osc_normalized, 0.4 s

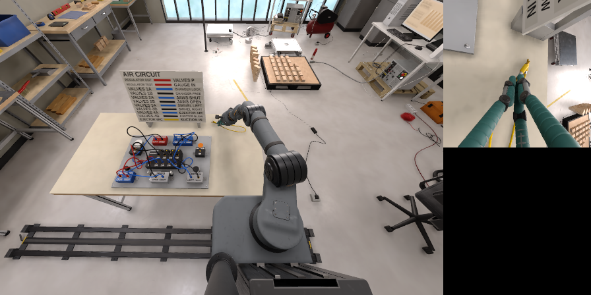R 793 186 39, 41 43 -81, 50 63 59, 6. Base. Head 0 57. Camera 10 169 911, 54 0 -84, 0 -100 0

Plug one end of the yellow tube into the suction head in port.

[-0.374, -0.128, 0.058, -0.003, 0.005, -0.018, 1.00, 0.000, 0.000, 0.000, 0.000, 0.000]
